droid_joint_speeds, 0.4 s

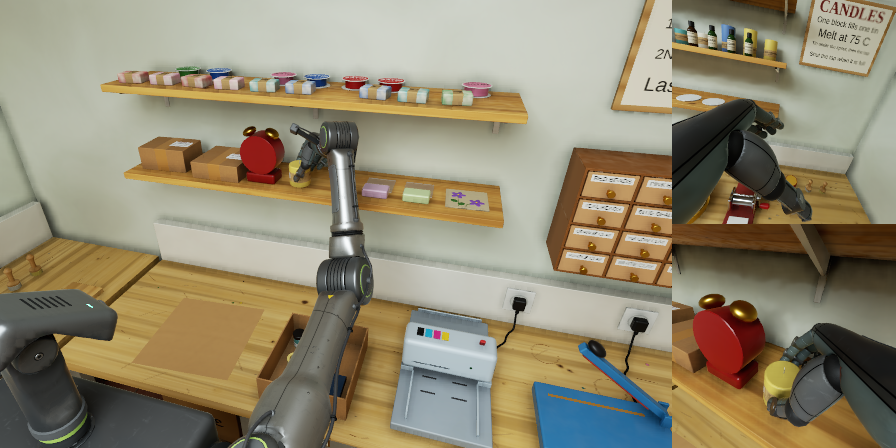R joints 91 20 60 44 -89 28, 841 -51 511, 12 53 -84, 95 17 25, 52, tips 18 22 148, 25 93 149, 4 91 149, -15 85 145, -33 87 130. L joints 33 128 121 69 -108 137, 420 644 567, 63 42 -65, 34 -91 -25, 114, tips 18 13 147, 25 -124 148, 5 -124 149, -15 -125 145, -33 -123 122. Torso joints 675. Camera -191 -450 962, 84 24 -50, 27 -96 0

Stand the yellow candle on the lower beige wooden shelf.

[-0.05, -0.01, 0.05, -0.01, 0.00, 0.01, 0.67, 0.000, 0.000, 0.000, 0.000, 0.000, 0.000, 0.000, 0.000, 0.000, 0.000, 0.000, 0.000, 0.000, 0.000, 0.000, -0.01, 0.00, 0.00, 0.00, 0.01, 0.00, 0.00, 0.000, 0.000, 0.000, 0.000, 0.000, 0.000, 0.000, 0.000, 0.000, 0.000, 0.000, 0.000, 0.000, 0.000, 0.000, 0.000]
